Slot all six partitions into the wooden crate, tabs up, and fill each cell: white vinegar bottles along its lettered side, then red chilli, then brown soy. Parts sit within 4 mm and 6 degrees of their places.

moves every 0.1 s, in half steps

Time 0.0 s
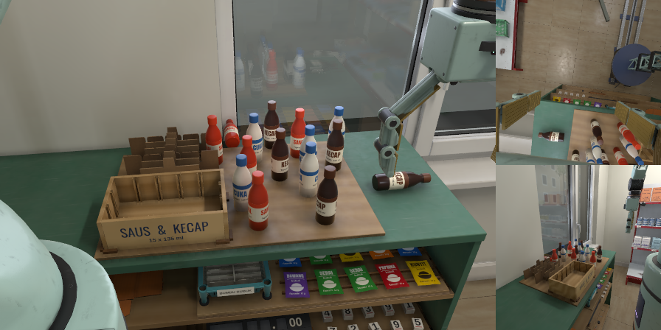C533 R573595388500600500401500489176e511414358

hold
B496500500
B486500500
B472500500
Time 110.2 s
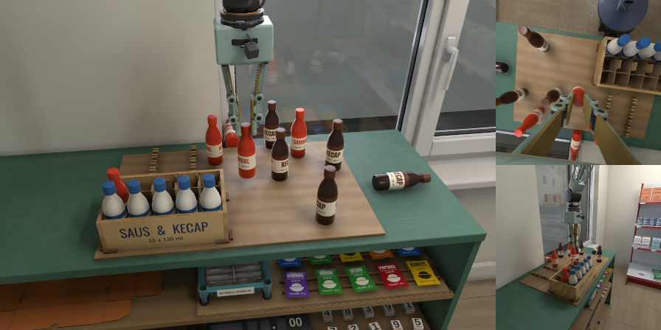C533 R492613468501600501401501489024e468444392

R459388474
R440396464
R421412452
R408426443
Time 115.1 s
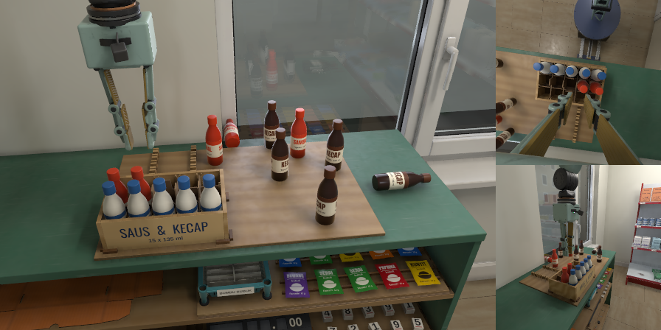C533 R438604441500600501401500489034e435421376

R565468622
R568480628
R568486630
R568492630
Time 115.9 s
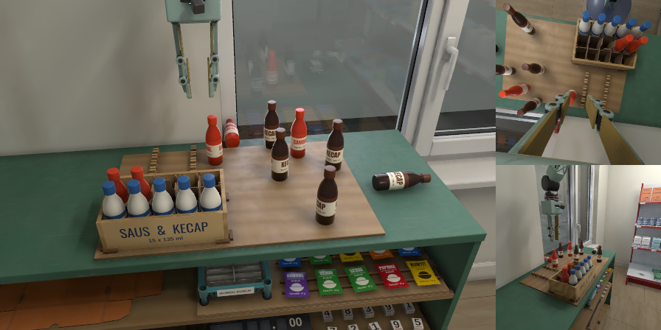C533 R466602492499600497401499489042e451448399

R525578550
R512566523
R505540506
R502518502
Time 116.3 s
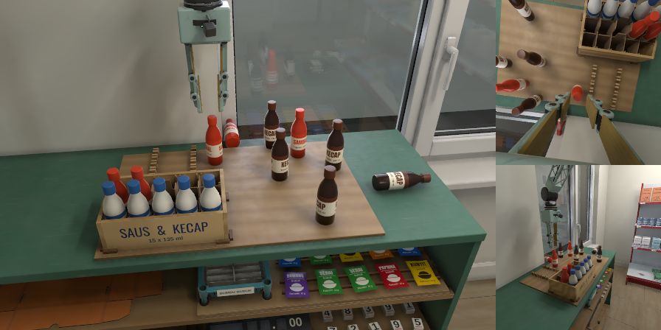C533 R469615498500600499401499489042e453459407

R500506500
hold
hold
hold
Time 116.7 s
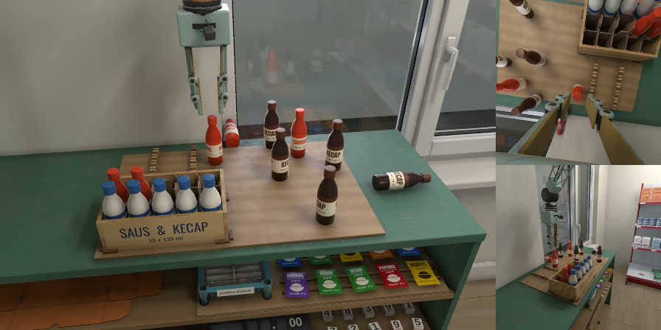C533 R469616498500600500401500489042e453458406

R500520500
R502538500
R502546500
R500536500500500500460
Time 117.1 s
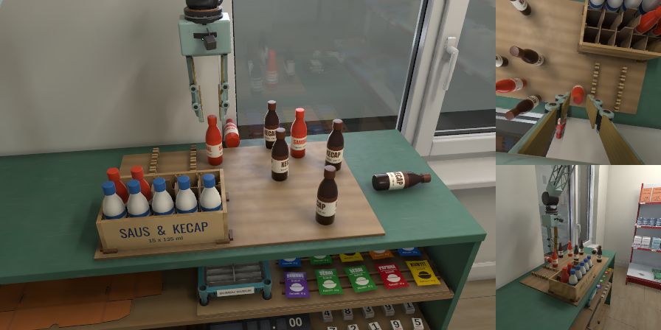C533 R469622498500600500401500489042e454462408

R500522500500500500460
R500510500500500500460
R500498500
R500498500502500500468
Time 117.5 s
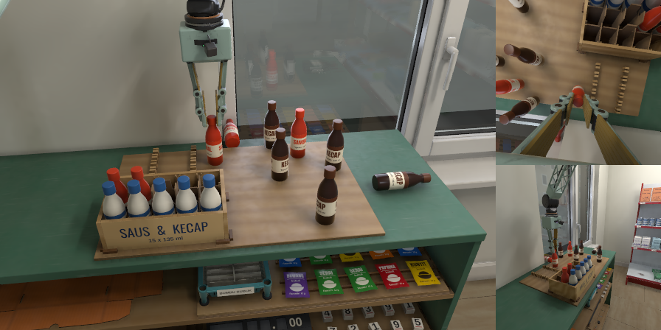C533 R469625498500600500401500489024e454464409

hold
R500496500500500500500
R500476500
R498450496
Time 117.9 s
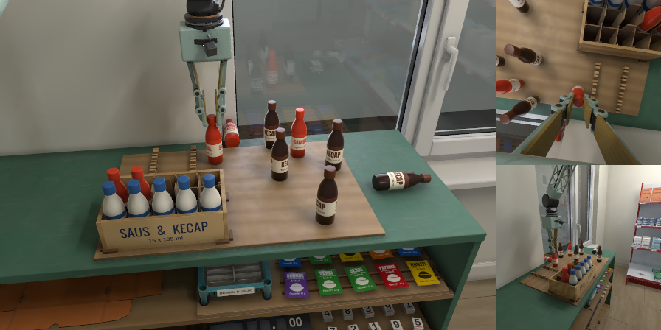C533 R469624498500600500401500489024e454462409

R492416481
R485396457
R476394428
R468408405
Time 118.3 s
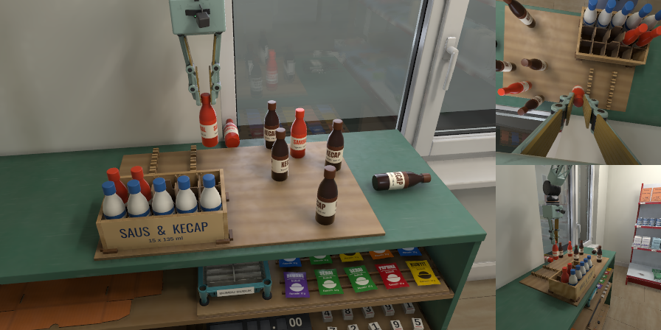C533 R466604490500600502401501489024e451445397

R460428392
R457436382
R457446378
R457456376
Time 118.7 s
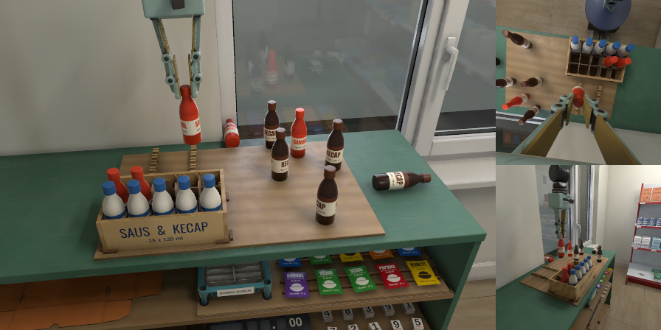C533 R458590466501600503401501489024e445424378

R454466372
R457480374
R462506391
R471532417
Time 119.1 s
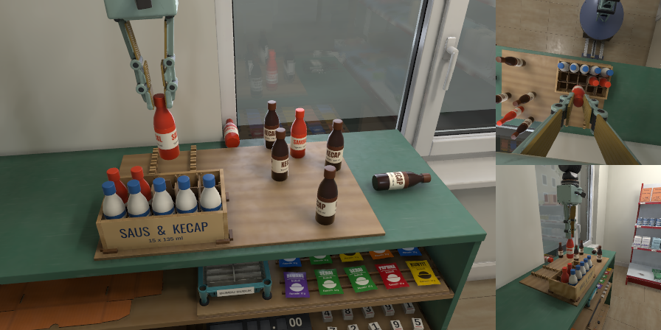C533 R449586441501600503401501489024e440412363

R483548454
R494546481
R500532496
R500514500
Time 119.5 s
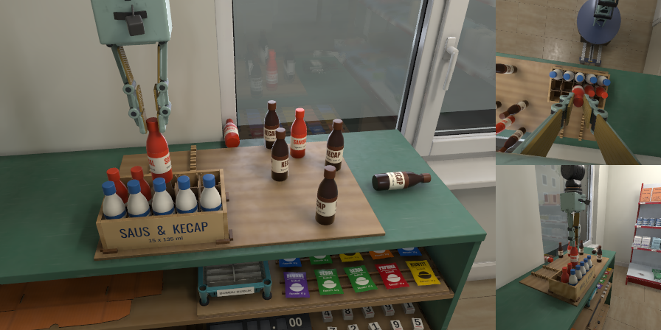C533 R446595435500600500401500489024e440414366

R500502500
hold
hold
hold
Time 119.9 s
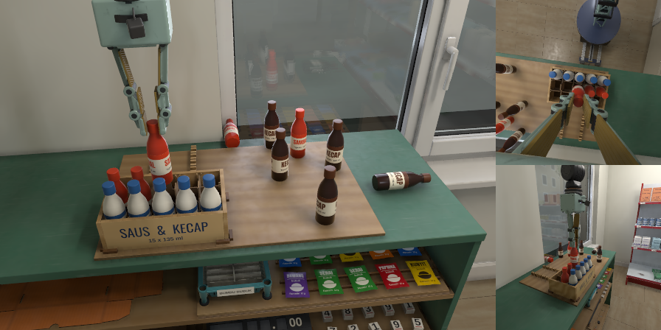C533 R446596434500600500401500489024e440415367

R500514500
R500532500
R500544500
R500546498
